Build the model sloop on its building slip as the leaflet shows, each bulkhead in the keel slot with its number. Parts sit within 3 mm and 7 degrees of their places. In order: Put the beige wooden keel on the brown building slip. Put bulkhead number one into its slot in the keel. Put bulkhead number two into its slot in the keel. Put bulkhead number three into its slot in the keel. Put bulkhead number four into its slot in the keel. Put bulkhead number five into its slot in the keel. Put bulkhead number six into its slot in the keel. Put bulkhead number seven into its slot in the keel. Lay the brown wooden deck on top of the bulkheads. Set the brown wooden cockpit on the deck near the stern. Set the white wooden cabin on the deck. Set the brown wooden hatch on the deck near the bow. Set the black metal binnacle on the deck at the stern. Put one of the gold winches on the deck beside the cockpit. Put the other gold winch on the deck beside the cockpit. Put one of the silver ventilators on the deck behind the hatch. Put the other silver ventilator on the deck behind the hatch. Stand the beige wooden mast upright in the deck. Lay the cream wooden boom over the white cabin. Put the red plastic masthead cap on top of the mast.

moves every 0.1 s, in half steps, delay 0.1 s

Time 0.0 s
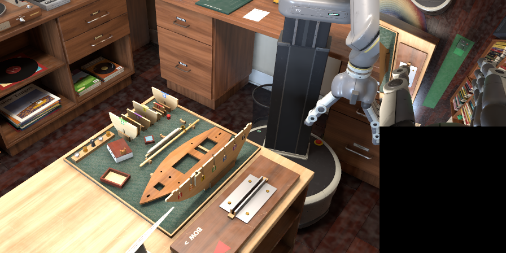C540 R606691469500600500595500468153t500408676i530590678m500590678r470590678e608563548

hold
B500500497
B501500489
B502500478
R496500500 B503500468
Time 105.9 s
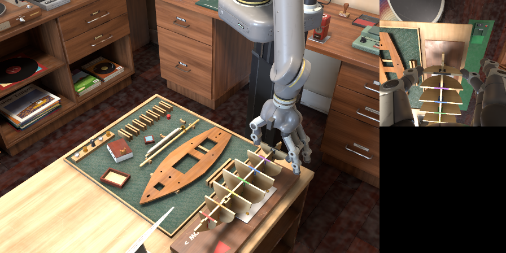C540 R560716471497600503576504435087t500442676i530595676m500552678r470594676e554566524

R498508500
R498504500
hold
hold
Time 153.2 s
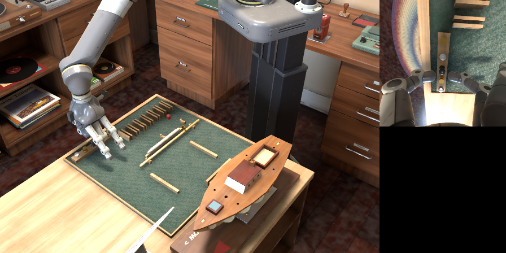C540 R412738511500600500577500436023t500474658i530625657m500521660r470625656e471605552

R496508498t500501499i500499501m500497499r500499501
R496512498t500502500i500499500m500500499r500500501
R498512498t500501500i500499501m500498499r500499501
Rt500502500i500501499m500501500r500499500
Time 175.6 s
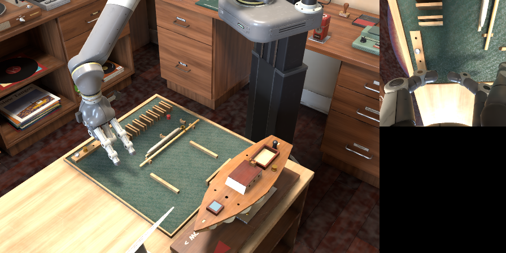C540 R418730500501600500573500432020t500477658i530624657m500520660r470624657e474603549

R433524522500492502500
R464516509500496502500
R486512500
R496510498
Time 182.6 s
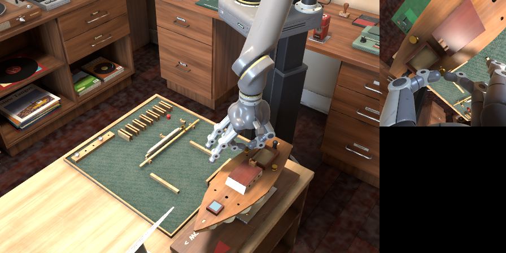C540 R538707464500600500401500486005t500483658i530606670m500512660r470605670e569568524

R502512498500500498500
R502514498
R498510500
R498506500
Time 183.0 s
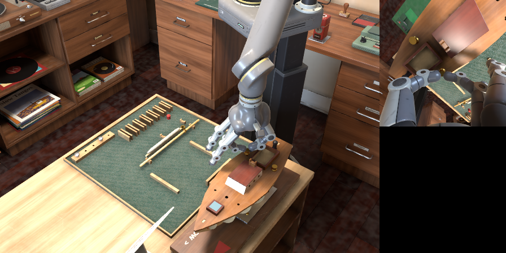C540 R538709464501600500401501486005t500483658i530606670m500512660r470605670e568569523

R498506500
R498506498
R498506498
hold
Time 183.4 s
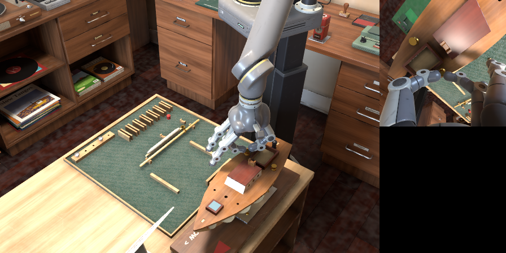C540 R539710464501600500401501486005t500483658i530606670m500512660r470605670e568570523

R498504500
R498504500
hold
hold
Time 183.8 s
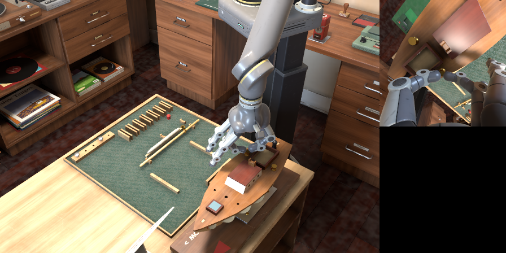C540 R539710464501600500401501486005t500483658i530606670m500512660r470605670e568570523

R498504500m500497499
R498506498t500501500m500499500
R498506498t500499500m500501500
Rt500497500m500502500
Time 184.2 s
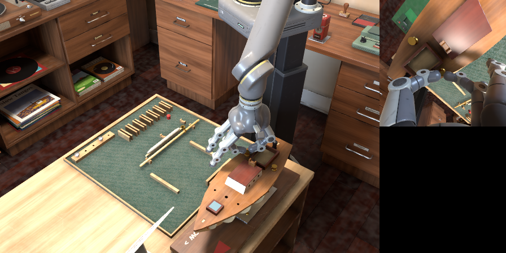C540 R539711464501600500401501486005t500483658i530606670m500512660r470605670e568570523

R498500500t500496500m500504500
R496496500t500494500i500504497m500507500r500504497
R496480500t500496500i500511493m500506500r500511493
R492466502500498500500i500514490r500514491
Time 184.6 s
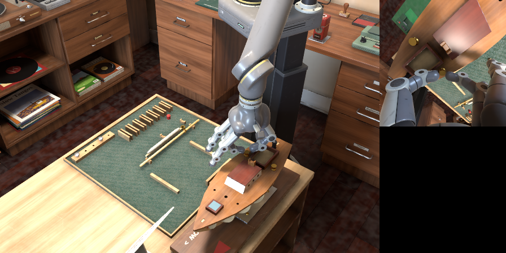C540 R538708464501600500401501486017t500478658i530610668m500518660r470610667e568569524

R466480513500486500500i500512491r500512492
R431510528500472500500i500508494r500508494
R405526537500458498500i500505496r500505496
R393528543500446500500r500503497
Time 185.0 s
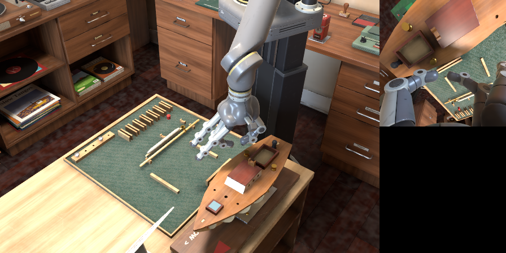C540 R526708470501600500406501466019t500477658i530623658m500520660r470623659e558566525

R389528547500440500500i500501499e420494506
R391528547500440500500r500501499
R389528545500440500500
R389528545500440500500
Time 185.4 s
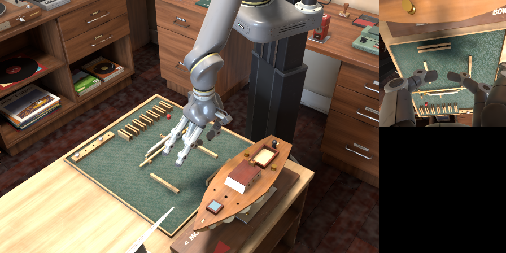C540 R502714480501600500431501428019t500477658i530624657m500520660r470625657e537567526

R389528547500442500500
R391528545500442500500
R391528545500440500500
R391530545498440500500
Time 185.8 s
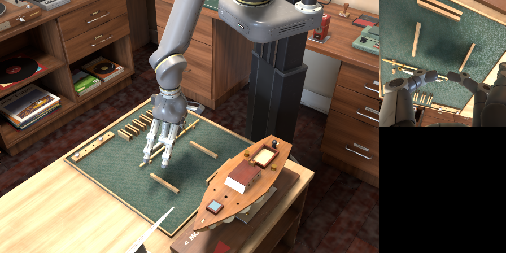C540 R478719491501600501471501404019t500477658i530624657m500520660r470625657e515571530

R391530545498442500500
R391528545500442502500
R389528545500440502500
R391530545498440500500
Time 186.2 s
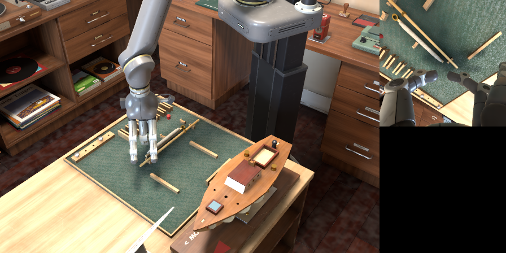C540 R455725501500600501517501401019t500477658i530624657m500520660r470625657e495578539

R391530545498442500500
R389528545498442500500e434532550
R391528545498442500500
R393528543500442500500
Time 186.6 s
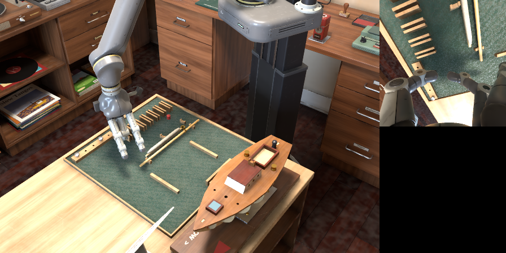C540 R431731512501600500558500419019t500477658i530624657m500520660r470625657e479588551

R411524537500454502500
R437520524498470502500
R470514509498486500500
R488510502
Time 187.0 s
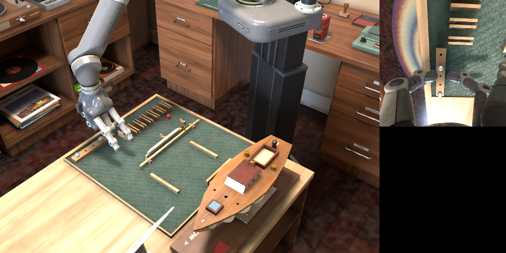C540 R417734518501600500577499436019t500477658i530624657m500520660r470625657e471596558

R496508500
R498506500
R498504498
hold
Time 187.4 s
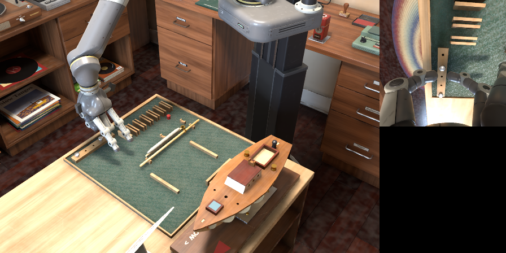C540 R417735518501600499577499436019t500477658i530624657m500520660r470625657e470597558

hold
hold
R498526498502500502500
R498546498
R498542498
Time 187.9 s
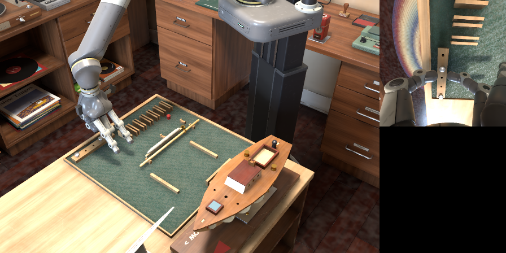C540 R417740518500600500577500436019t500477658i530624657m500520660r470625657e470600556

R496524498
hold
R498506498
hold
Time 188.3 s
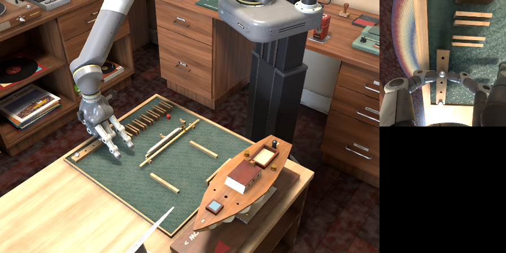C540 R417742518500600500577500436019t500477658i530624657m500520660r470625657e470602556

hold
R498504500t500505500m500495500
R498506500
Rt500505500m500495500
Rt500504500m500495500
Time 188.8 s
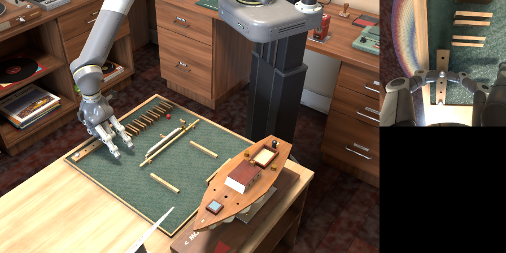C540 R417743518500600500577500436012t500481658i530624657m500516660r470625657e470602556

Rt500499499m500499499
Rt500500498i500497502m500496497r500497503
Rt500501498i500493506r500493506
Rt500502499i500492506m500496499r500493506
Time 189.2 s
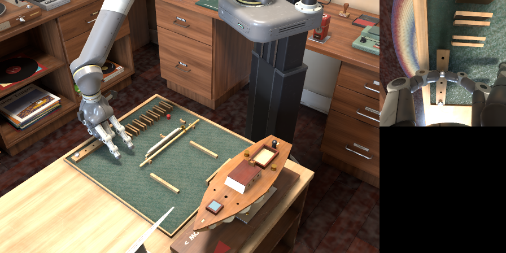C540 R417743518500600500577500436009t500481658i530622659m500514659r470623658e470602556

Ri500492506m500497499r500493506
Ri500492506r500493505
R496502498t500503499i500494505r500495504
R496498498i500493504
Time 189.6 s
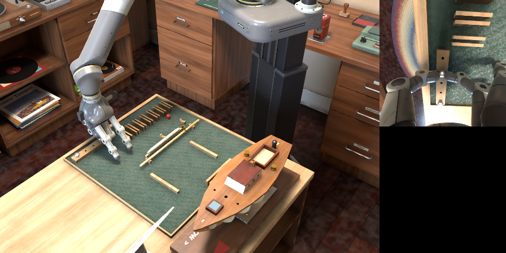C540 R417743518500600500577500436009t500481658i530614665m500513660r470615665e470602556

R498494498i500494504m500497499r500497502
R502486494t500502499r500500499
R521470475
R543452453i500498501r500498501
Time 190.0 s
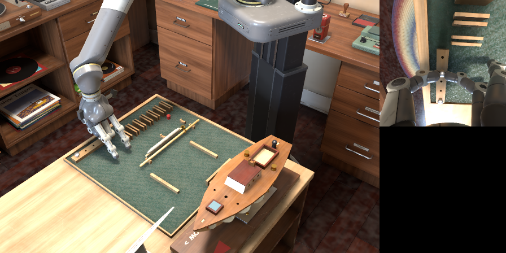C540 R418740517500600500577500436009t500482658i530607670m500513660r470611667e471598555

R562436438r500493504
R572428428
R576426426
R576430426
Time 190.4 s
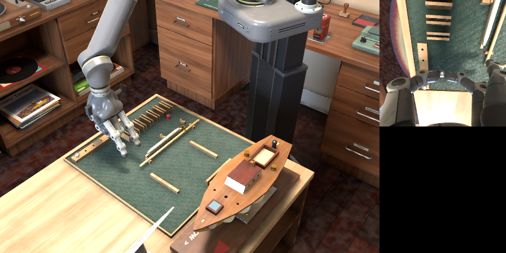C540 R432725503499600500577501436009t500482658i530605671m500513660r470606670e482584549

R578434422
R582440420
R584446420e569454470
R586452419
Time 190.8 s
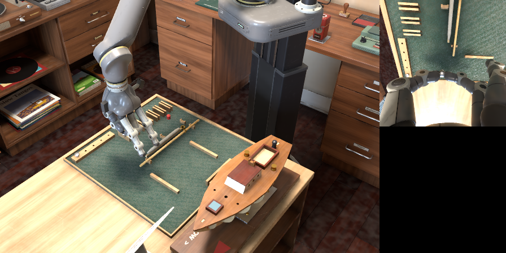C540 R450710486499600500577501436009t500482658i530605671m500513660r470605671e495575542

R590458417
R590466417
R593472415
R597480415
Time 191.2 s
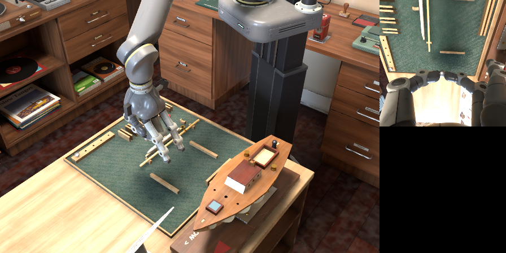C540 R471700468499600500577501436008t500482658i530605671m500513660r470605671e507572534

R597490415
R597496415
R599502415
R599508415
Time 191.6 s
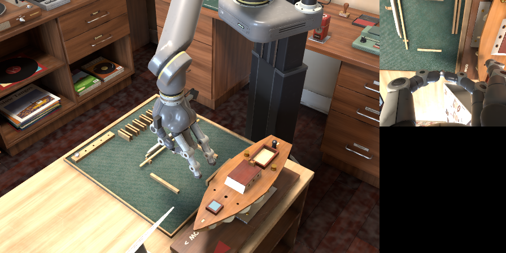C540 R493697449500600501577501436008t500482658i530605671m500513660r470605671e518577525

R598512417
R598514417
R598520417
R592528421498498498500
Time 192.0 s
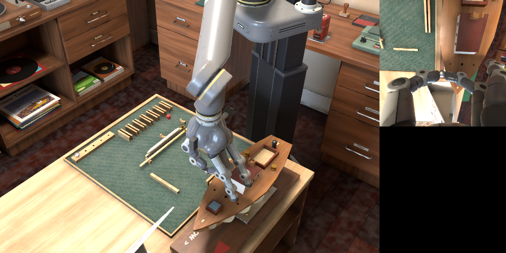C540 R515700430500600501577501436008t500482658i530605671m500513660r470605671e530589514

R568538440
R541540461
R517530480
R502516492
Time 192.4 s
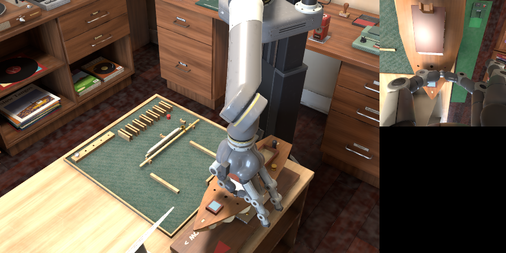C540 R529707419500600501577500436008t500482658i530605671m500513660r470605671e536601508

hold
R496504500
R496504498
hold
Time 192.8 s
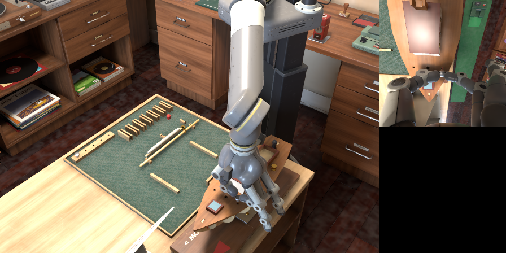C540 R529708419500600500577500436008t500482658i530605671m500513660r470605671e535601508

hold
hold
R498508500
R498514500500502502500
R498514498
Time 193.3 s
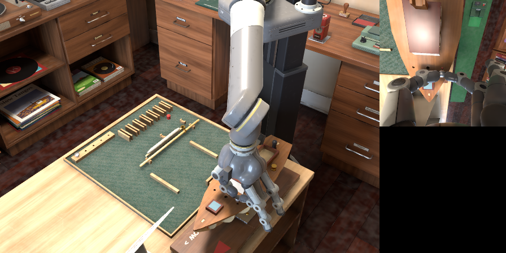C540 R529709419500600500577500436008t500482658i530605671m500513660r470605671e536601508

R498510498
R498508498
R498508498
R498506498
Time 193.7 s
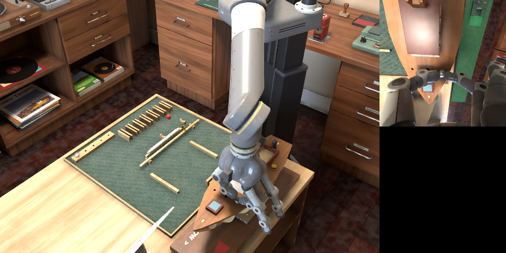C540 R529711419499600500577500436008t500482658i530605671m500513660r470605671e536602508

R498506498
hold
hold
hold
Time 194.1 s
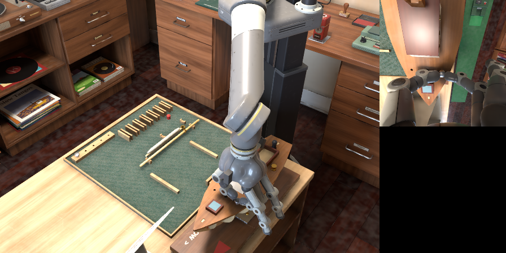C540 R529711419499600500577500436008t500482658i530605671m500513660r470605671e536603508

hold
R498506498502500500500t500501500m500498499
Rt500499500m500499500
Rt500498500m500502500
Rt500497500m500503500
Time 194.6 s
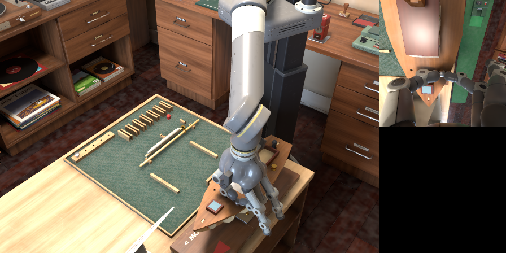C540 R529712419499600501577501436009t500481658i530605671m500514660r470605671e536604507

R496500498t500496500m500505500
R496496498i500502499m500505500r500502499
R498480498i500511493r500511493
R494464502i500514490r500514490
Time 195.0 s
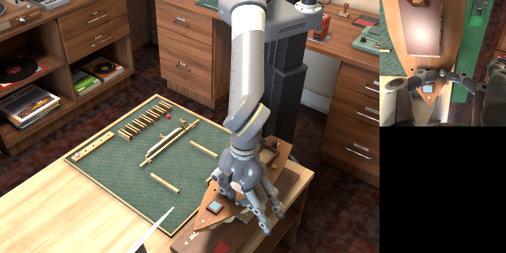C540 R529709419499600501577501436018t500478658i530608669m500519660r470609669e536602508

R469462523500498500500i500514490r500513491
R439474546500496500500i500510492r500509493e479422531
R414484565500496498500r500505496
R404490575500496498500i500502498r500503497
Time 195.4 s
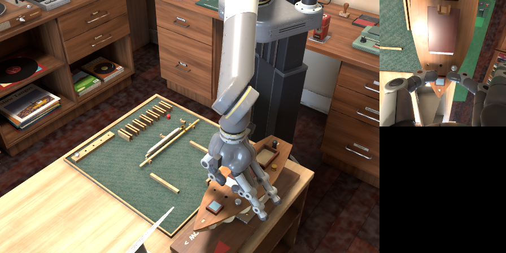C540 R517703428499600500578501437019t500477658i530621660m500520660r470622659e530589514

R400496579500494500500t500501500i500505496
R400498579502494500500
R400502577502494500500i500502498
R398506575502494500500
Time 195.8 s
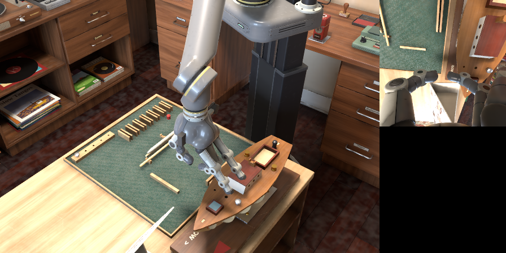C540 R496702446499600500581500441019t500478658i530625657m500520660r470624657e518578524

R396512573502494498500
R394518569502494498500
R392524565500494500500
R390530563500494500500
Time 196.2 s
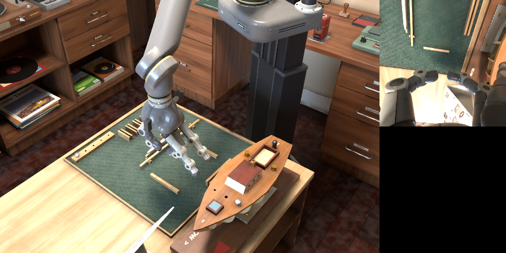C540 R473705462500600500584500445019t500478658i530624657m500520660r470624657e505577532

R390534561500494500500
R388536557500494500500
R390540553500494500500
R390544551500494502500e455528523
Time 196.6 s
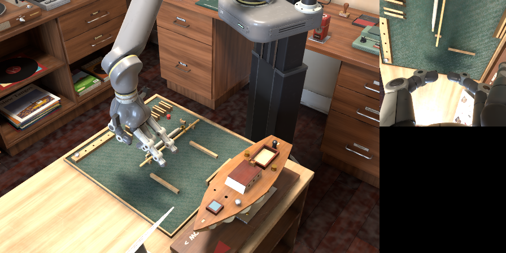C540 R450712475500600500586500450019t500478658i530624657m500520660r470624657e491584539

R391548549500496502500
R391550547500496500500
R389552547500494500500
R389554545500494502500
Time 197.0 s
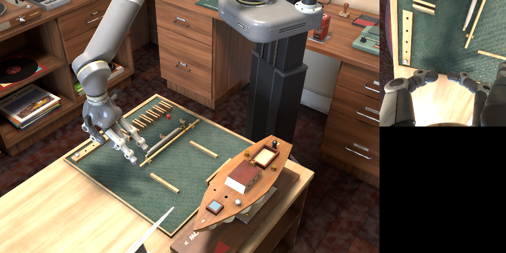C540 R426722487501600500588500453019t500478658i530624657m500520660r470624657e479597544

R391554543500494502500
R393552541498494502500
R411544533498496502500
R435534522500498502500
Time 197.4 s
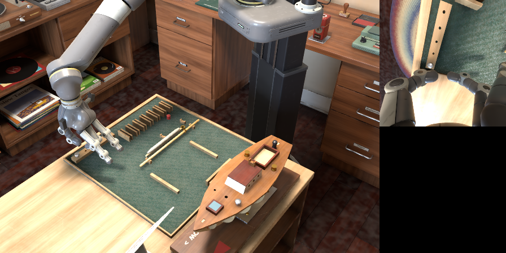C540 R405732496501600500590499457019t500478658i530624657m500520660r470624657e471617549

R466520509500498502500
R486514500
hold
R494508496
